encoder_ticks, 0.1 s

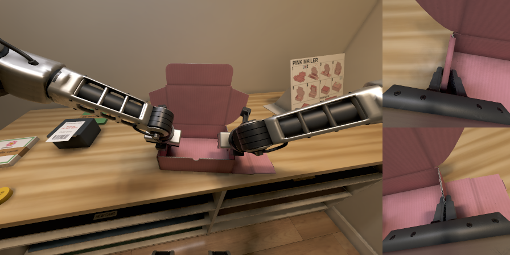R joints 108 37 -125 126 -134 67 105, 457 -141 41, 62 -2 -78, -3 -100 0, 2. L joints 110 22 -126 111 -112 64 91, 470 102 24, 46 11 -88, -7 -98 -16, 22. Torso joints 319. Base. Head 0 40. Camera 121 0 402, 77 0 -64, 0 -100 0
3277,2474,625,3484,518,2805,3247,2,3302,2293,611,3315,770,2774,3079,22,319,0,0,2048,2048,2505

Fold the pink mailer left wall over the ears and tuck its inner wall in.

3264,2469,620,3478,516,2804,3254,30,3285,2293,594,3329,698,2768,3141,22,317,0,0,2048,2048,2505
